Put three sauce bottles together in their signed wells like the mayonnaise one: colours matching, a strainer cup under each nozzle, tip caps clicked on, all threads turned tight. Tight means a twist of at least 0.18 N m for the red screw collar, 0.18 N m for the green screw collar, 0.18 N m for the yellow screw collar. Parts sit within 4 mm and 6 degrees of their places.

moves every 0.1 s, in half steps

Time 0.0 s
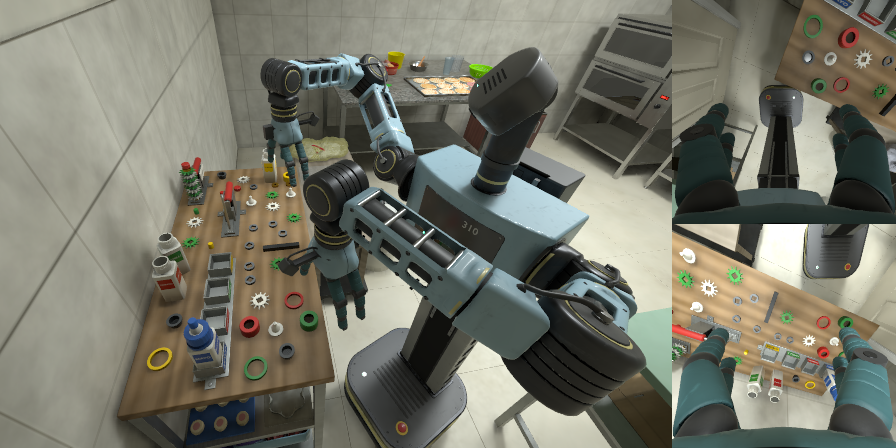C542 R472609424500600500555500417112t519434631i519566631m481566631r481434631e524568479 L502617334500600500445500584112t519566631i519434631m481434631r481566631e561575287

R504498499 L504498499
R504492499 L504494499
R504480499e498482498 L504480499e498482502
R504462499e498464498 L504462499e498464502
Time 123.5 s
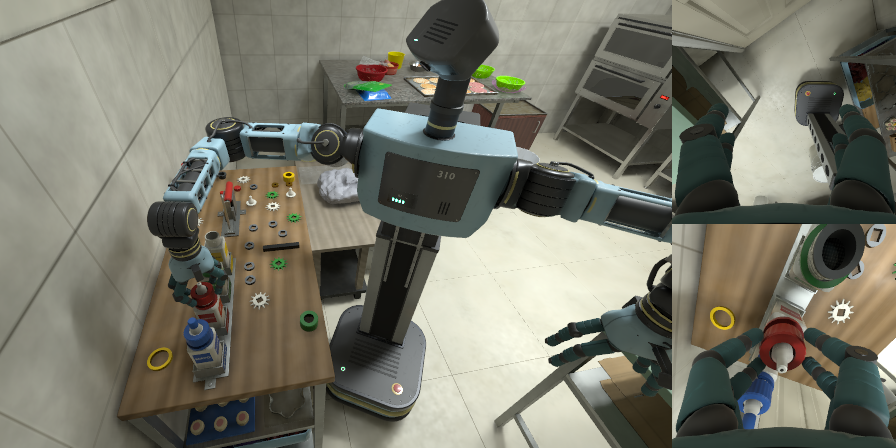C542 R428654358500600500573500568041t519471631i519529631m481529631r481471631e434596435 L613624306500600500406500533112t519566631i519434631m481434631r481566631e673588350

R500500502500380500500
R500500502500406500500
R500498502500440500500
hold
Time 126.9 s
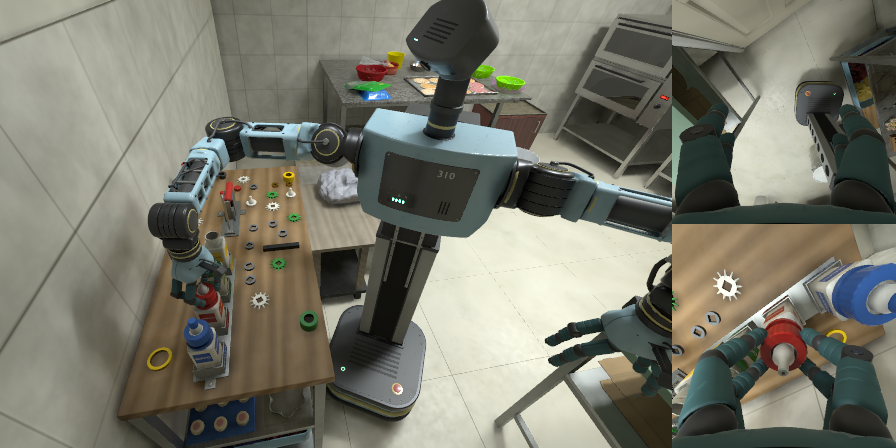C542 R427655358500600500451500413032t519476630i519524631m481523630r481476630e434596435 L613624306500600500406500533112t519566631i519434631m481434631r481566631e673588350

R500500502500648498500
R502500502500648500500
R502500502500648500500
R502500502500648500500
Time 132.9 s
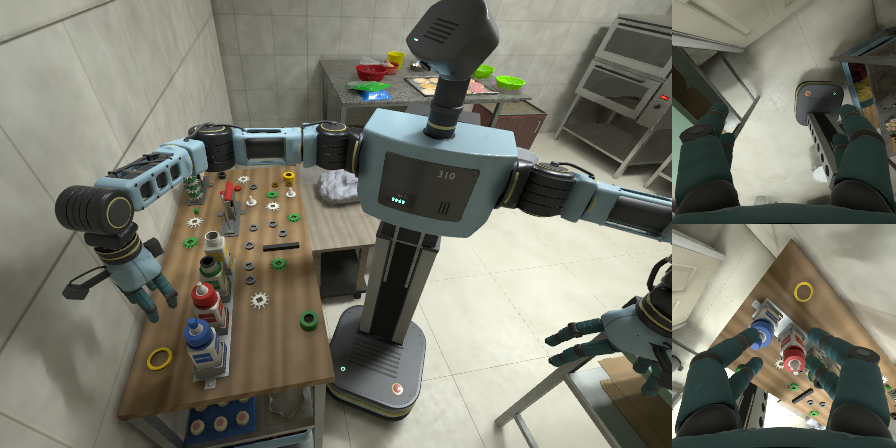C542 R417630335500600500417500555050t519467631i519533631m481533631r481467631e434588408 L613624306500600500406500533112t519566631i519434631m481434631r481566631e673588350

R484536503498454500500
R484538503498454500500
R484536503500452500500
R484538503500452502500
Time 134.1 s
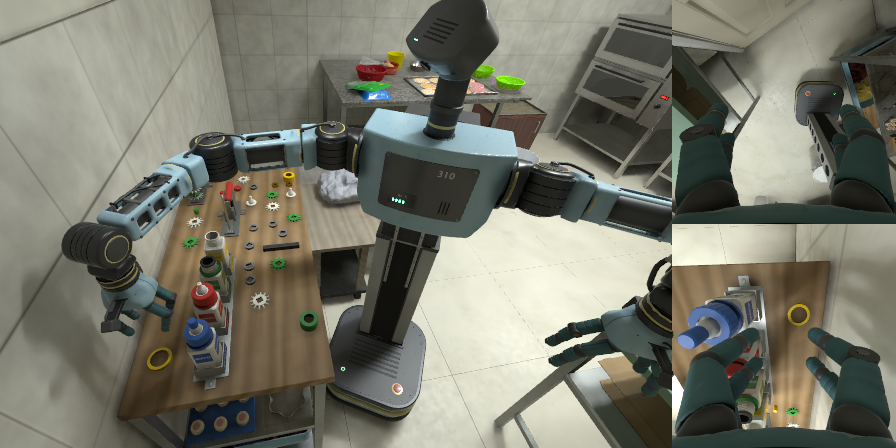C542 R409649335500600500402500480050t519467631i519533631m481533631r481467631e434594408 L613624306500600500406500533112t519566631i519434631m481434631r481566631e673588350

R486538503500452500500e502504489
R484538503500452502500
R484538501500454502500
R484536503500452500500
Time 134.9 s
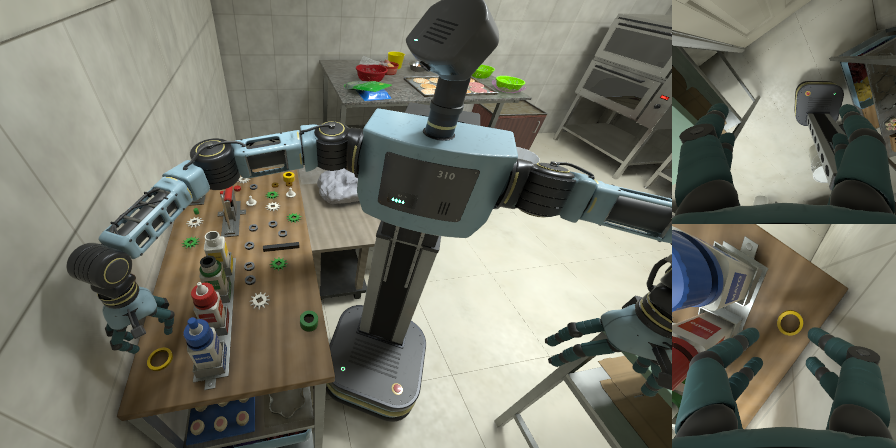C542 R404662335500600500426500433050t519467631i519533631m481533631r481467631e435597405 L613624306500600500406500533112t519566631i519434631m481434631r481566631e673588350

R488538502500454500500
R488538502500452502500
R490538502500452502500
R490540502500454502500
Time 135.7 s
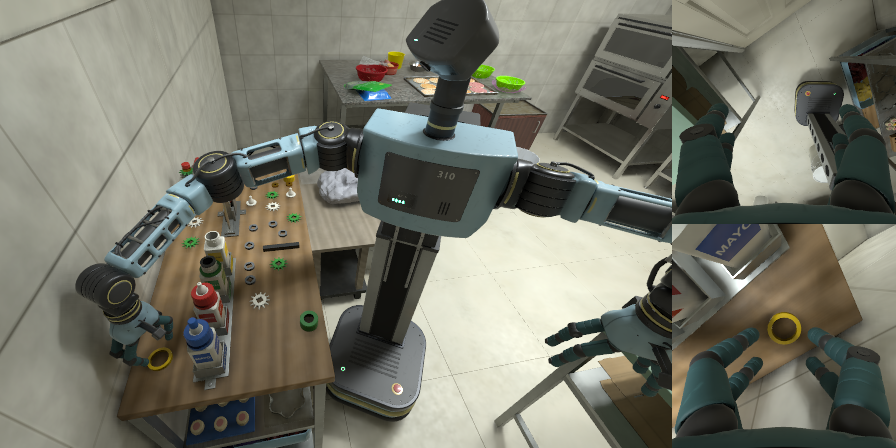C542 R400676335500600500459500409050t519467631i519533631m481533631r481467631e437602400 L613624306500600500406500533112t519566631i519434631m481434631r481566631e673588350

R498536502
R500522502
R502510502
hold
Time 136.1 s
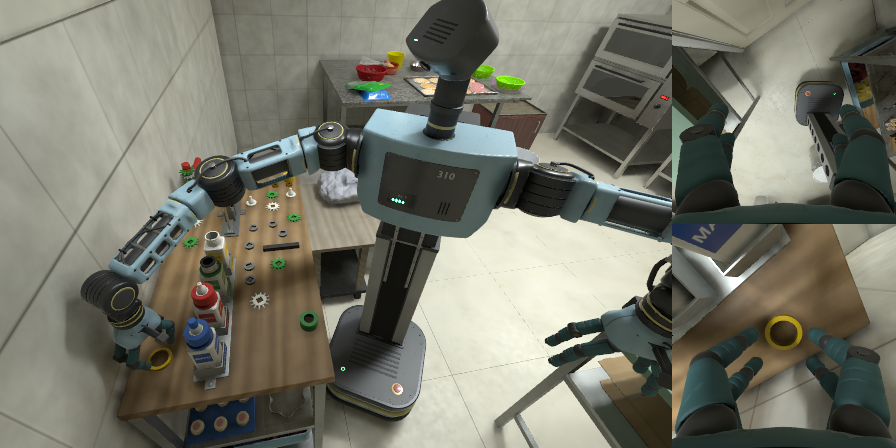C542 R400680335500600500460500408050t519467631i519533631m481533631r481467631e438604399 L613624306500600500406500533112t519566631i519434631m481434631r481566631e673588350

hold
hold
R500506502
R503514504
R503526504
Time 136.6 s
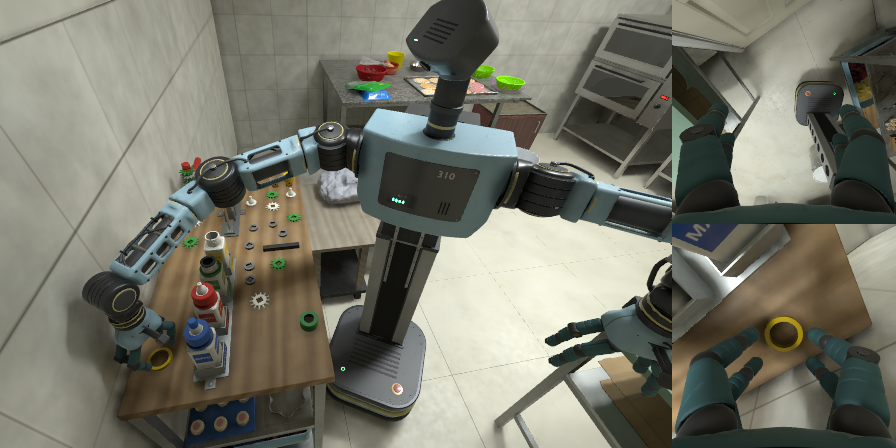C542 R400681335500600500460500408050t519467631i519533631m481533631r481467631e438605399 L613624306500600500406500533112t519566631i519434631m481434631r481566631e673588350

R503536504
R500542502
R500544502
R500538502500500500500
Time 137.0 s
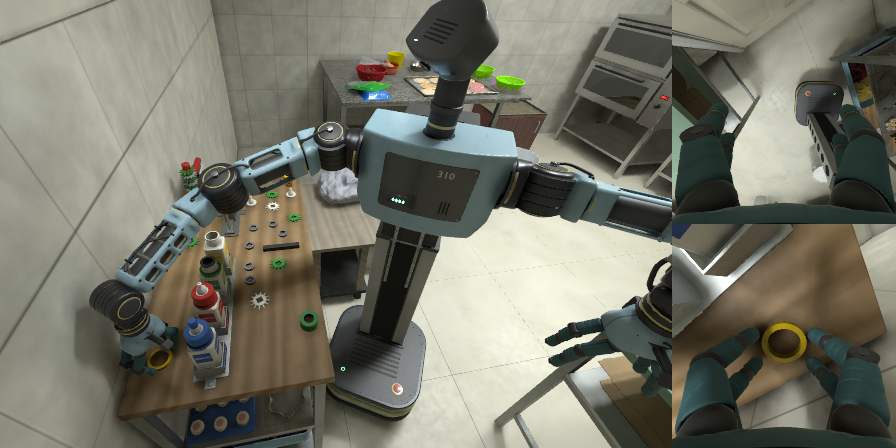C542 R400688335500600500460500408050t519467631i519533631m481533631r481467631e439608397 L613624306500600500406500533112t519566631i519434631m481434631r481566631e673588350

R500528502
R502516502
R502508502
hold
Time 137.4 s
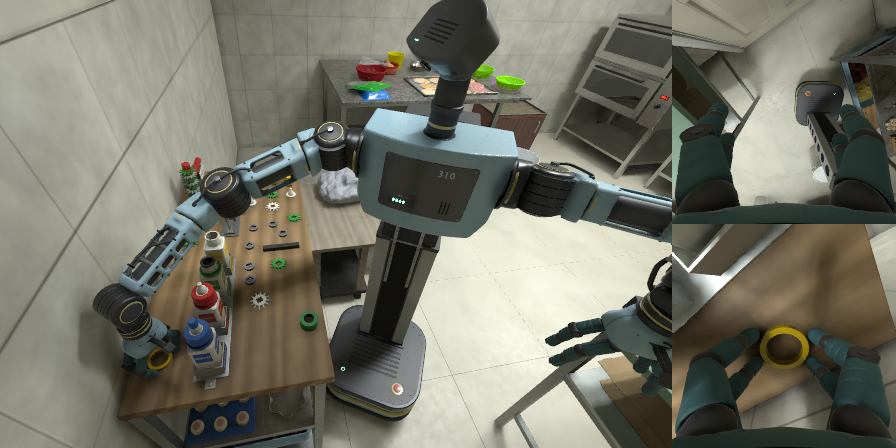C542 R400690335500600500460500408050t519467631i519533631m481533631r481467631e441610395 L613624306500600500406500533112t519566631i519434631m481434631r481566631e673588350

hold
hold
R500504502500498500500t500511500i500490500m500489500r500510500
Rt500506499i500491499m500491499r500509499
Rt500513497i500480495m500482496r500519496
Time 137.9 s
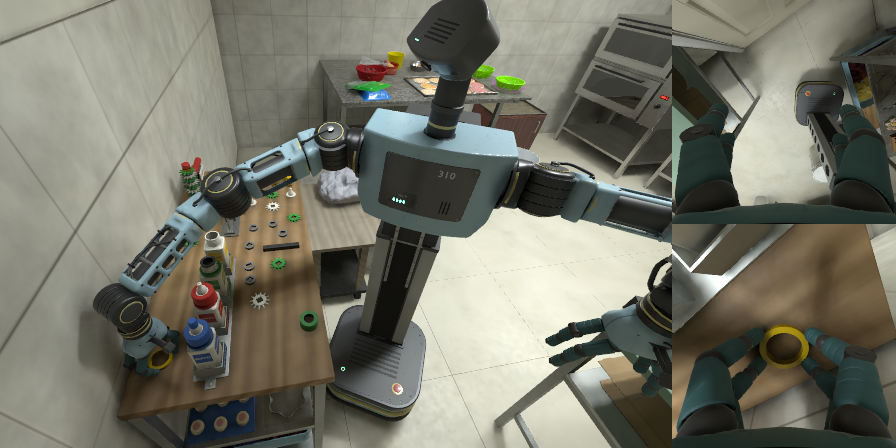C542 R400690335500600500460500408040t519472631i519529631m481527631r481472631e441610395 L614624306500600500406500533112t519566631i519434631m481434631r481566631e673588350

Rt500517495i500473491m500475492r500526492
Ri500475492r500525492
R500502500i500477493m500478493
R500492500t499514496
R502476500500500500500e493480507
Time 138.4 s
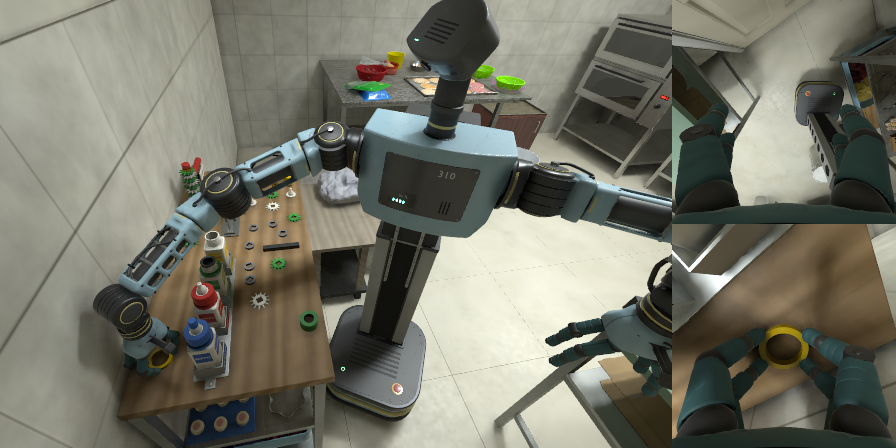C542 R400690335500600500460500408036t519474630i519526630m481525630r481474630e441610395 L613624306500600500406500533112t519566631i519434631m481434631r481566631e673588350

R504444499
R508414497
R517388491500502500500
R525372481
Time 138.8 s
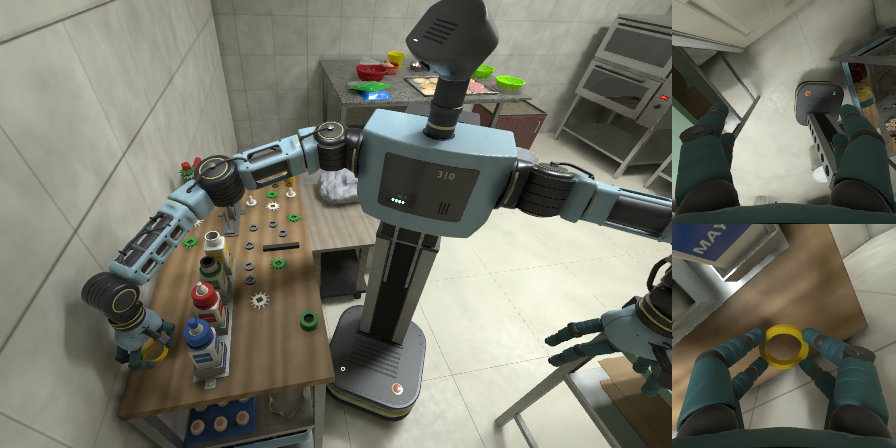C542 R401680334500600500460500408036t519474630i519526631m481525630r481474630e438604398 L613624306500600500406500533112t519566631i519434631m481434631r481566631e673588350

R535368469
R543370458
R552376450
R559380447e510456466
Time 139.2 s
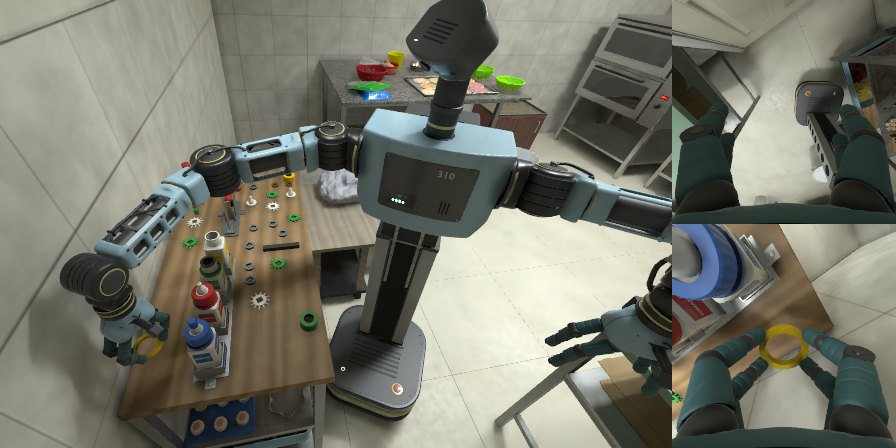C542 R408657327500600500460500408036t519474630i519526631m481525630r481474630e437597398 L613624306500600500406500533112t519566631i519434631m481434631r481566631e673588350

R567388453
R574398462
R580414479
R581432498
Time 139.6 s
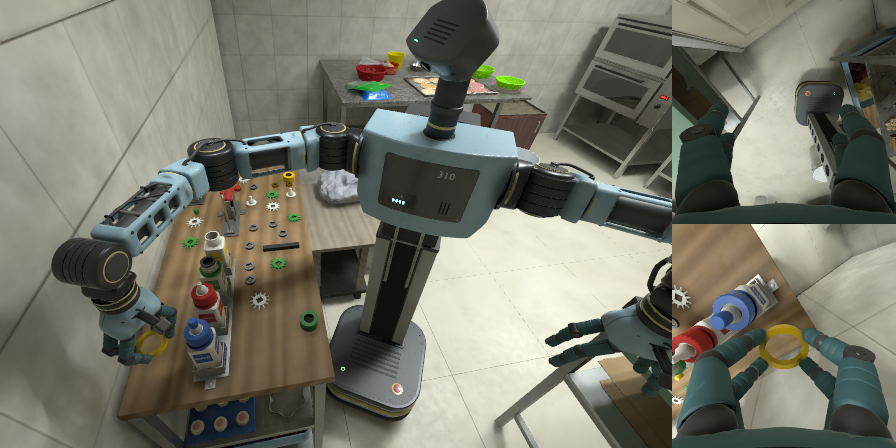C542 R420641321500600500460500408036t519474630i519526631m481525630r481474630e438591395 L613624306500600500406500533112t519566631i519434631m481434631r481566631e673588350

R578454514
R570470526
R554486529
R537492524
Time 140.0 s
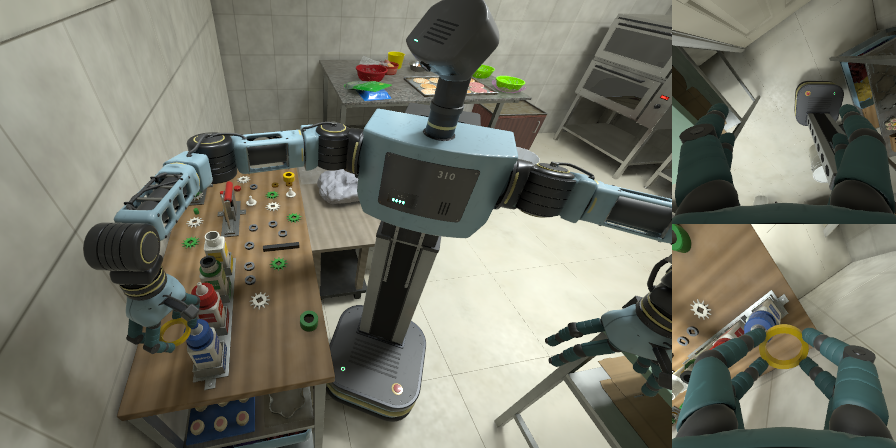C542 R430636324499600500460500408036t519474630i519526631m481525630r481474630e436589399 L613624306500600500406500533112t519566631i519434631m481434631r481566631e673588350

R521498514
hold
hold
hold
hold
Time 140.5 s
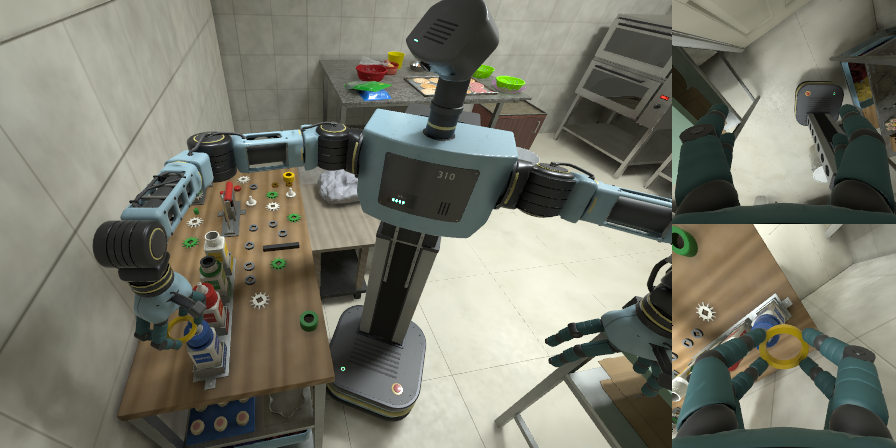C542 R432636325500600500460500409036t519474630i519526631m481525630r481474630e436589401 L613624306500600500406500533112t519566631i519434631m481434631r481566631e673588350

B499500495
B496498482
B493497464
B490496449
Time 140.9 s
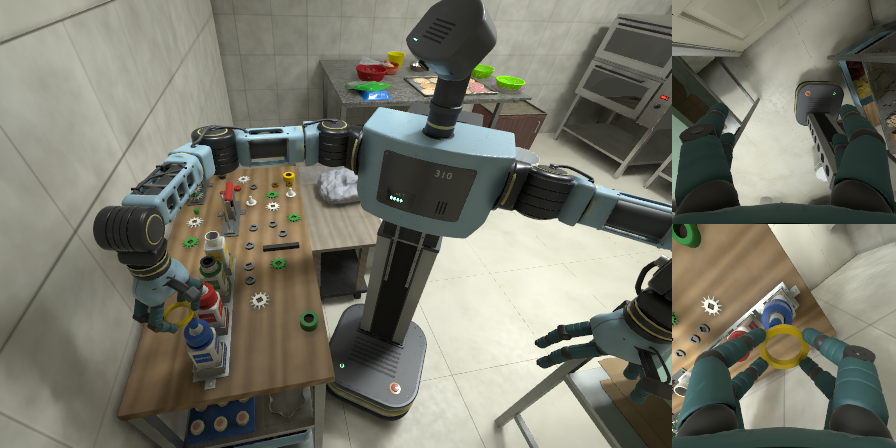C542 R426636336500600501453500412036t519474630i519526631m481525630r481474630e435589409 L606624304500600500408500540112t519566631i519434631m481434631r481566631e669588347

B488495440
B487495439
B488495445
B491497458
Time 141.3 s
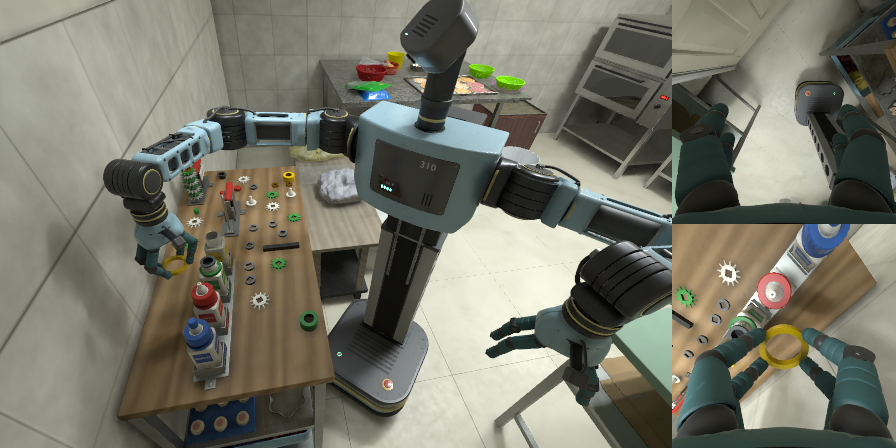C542 R413636367500600500439500421036t519474630i519526631m481525630r481474630e435589437 L585624305500600500416500555112t519566631i519434631m481434631r481566631e655588335

B495498476
B497497487
B495491482
B490482465
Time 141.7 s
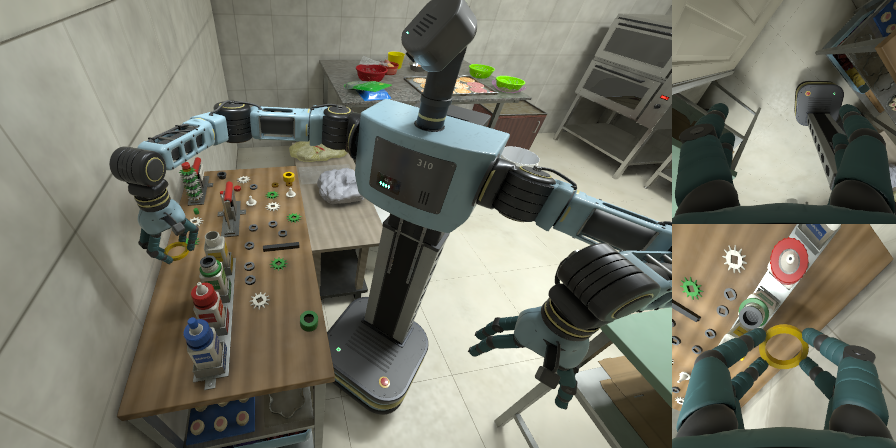C542 R410636377500600501435501424036t519474630i519526631m481525630r481474630e435589447 L578625305500600501420500560112t519566631i519434631m481434631r481566631e648588332

B485473448
R493500519 B483469439
B482469438
B484472445
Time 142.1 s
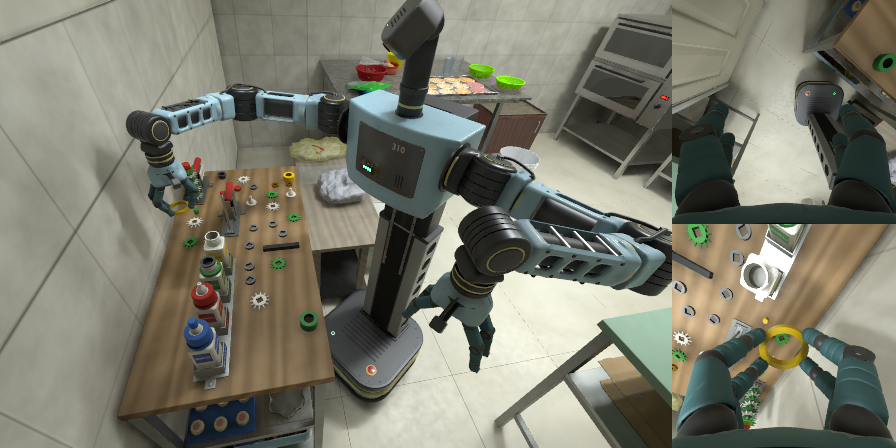C542 R396637421500600500422500437036t519474630i519526631m481525630r481474630e435589481 L549623321501600499431501573112t519566631i519434631m481434631r481566631e626588332

B488479459
B494489478
hold
hold
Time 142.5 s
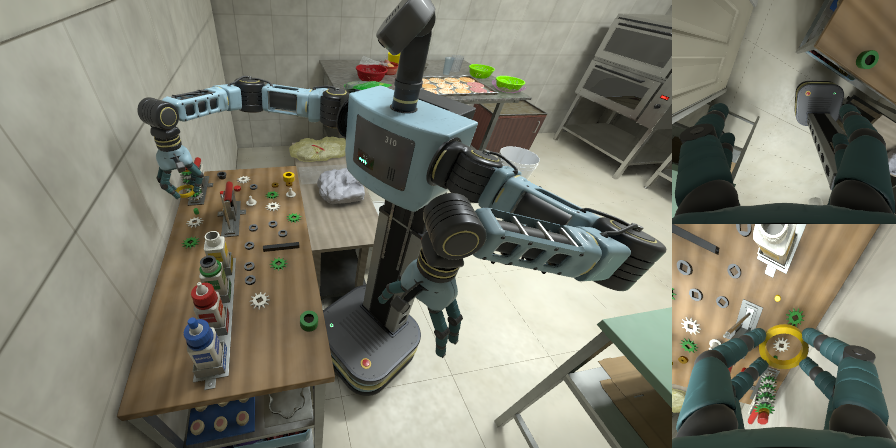C542 R395636433500600500419500441036t519474630i519526631m481525630r481474630e436589497 L541624325500600500436500576112t519566631i519434631m481434631r481566631e615588333

hold
hold
hold
hold
